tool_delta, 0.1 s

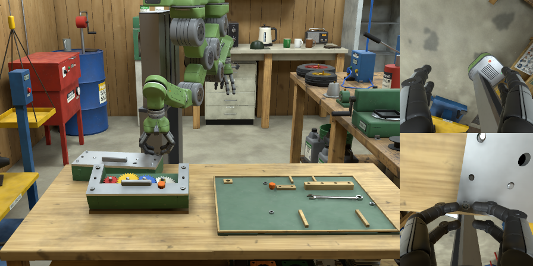R -159 567 1511, -2 99 12, -99 0 -11, 20, tips 18 -18 131, 18 18 130, -18 18 130, -18 -18 130. L 136 520 2381, 0 100 0, 41 0 -91, 126, tips 18 74 147, 18 -74 147, -18 -74 147, -18 74 147. Base. Camera 1498, 0 31 95, 100 0 0

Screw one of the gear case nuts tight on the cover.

R502508500494500448500t500500500i500500500m500500500r500500500 L500500500 B500500500
